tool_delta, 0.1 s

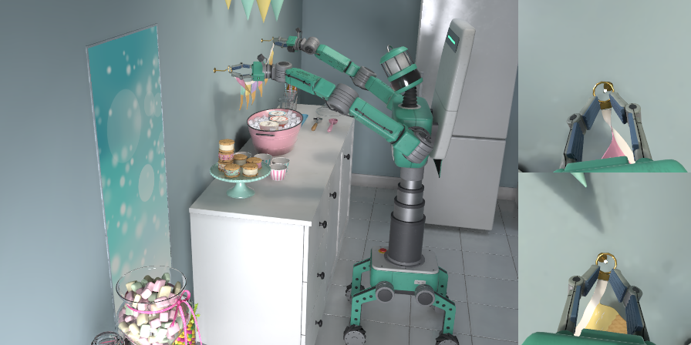R 93 548 3401, -88 -2 48, 33 70 63, 18. L -111 547 2612, -100 -2 0, 1 -71 71, 18. Base. Camera 1016, 0 36 93, 100 0 0

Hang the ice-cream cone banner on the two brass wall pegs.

R492502521500501500496 L491500520500500500496 B500500500
